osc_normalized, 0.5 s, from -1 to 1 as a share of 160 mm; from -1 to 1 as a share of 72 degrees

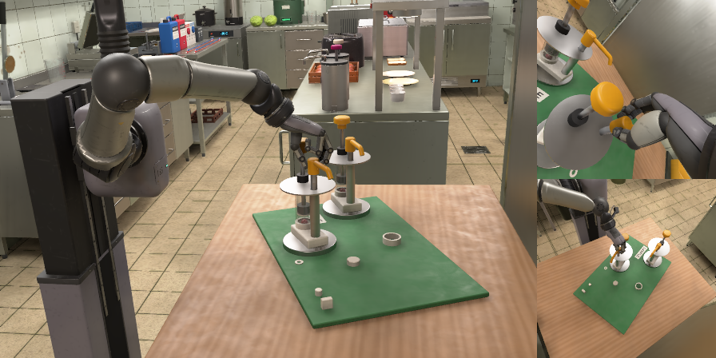R 479 -69 209, 9 -1 -100, 97 22 8, 14, tips 13 27 103, 20 52 105, 5 56 105, -8 36 47. Base. Camera 598 -1201 583, -17 93 -34, 98 17 -5

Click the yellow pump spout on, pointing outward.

[0.000, 0.001, -0.028, 0.000, 0.000, 0.000, 1.00, 0.000, 0.000, 0.000, 0.000, 0.000, 0.000, 0.000, 0.000, 0.000, 0.000, 0.000, 0.000, 0.000, 0.000, 0.000]
